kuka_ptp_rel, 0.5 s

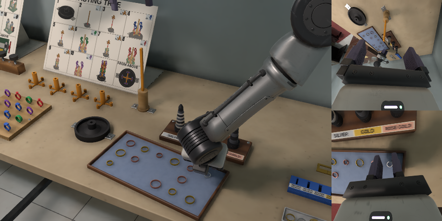R joints -14 45 -91 83 -63 -62 -43, -3 -307 53, 59 -2 -80, -3 -100 0, 25. L joints 23 20 -62 118 46 -102 117, 279 13 319, -20 -18 -96, 67 -74 0, 94. Torso joints 727. Base. Camera -669 -430 670, 77 27 -57, 34 -94 0

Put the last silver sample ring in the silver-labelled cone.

R: PTP_REL {A1 0.04, A2 -0.40, A3 -0.03, A4 -1.06, A5 -0.04, A6 0.56, A7 0.48}
